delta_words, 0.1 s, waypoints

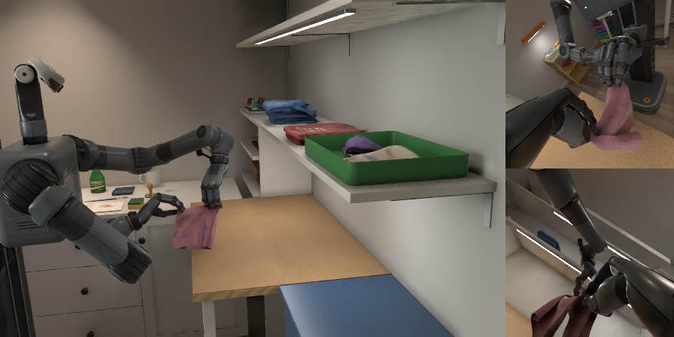R -265 460 1478, 91 31 29, 29 -95 10, 0, tips 15 39 124, 24 50 125, 6 52 126, -13 48 121. L -154 456 1499, 5 99 12, 29 -13 95, 0, tips 19 -43 121, 25 -58 123, 6 -52 125, -13 -51 121. Base. Camera 1463, -1 22 98, 100 4 0

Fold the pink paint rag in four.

R left 3 down 5 away 12 tipnear 1 ccw 1 open 1t507531485i498480490m500487493r500500500 L left 1 down 5 away 12 ccw 2t502477488i499513495m500510495r500499500 B500500501
